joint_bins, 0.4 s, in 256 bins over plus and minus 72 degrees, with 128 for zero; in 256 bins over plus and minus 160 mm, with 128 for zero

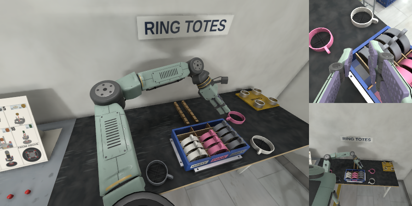R joints -15 102 85 94 41 63 56, 566 -431 173, -43 -59 -68, -80 60 -2, 26. Torso joints 608. Base. Head -13 40. Camera 239 -19 547, 75 -17 -64, -22 -97 0

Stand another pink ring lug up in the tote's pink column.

147 142 154 127 148 92 79 55 127 128 128 128 128 128
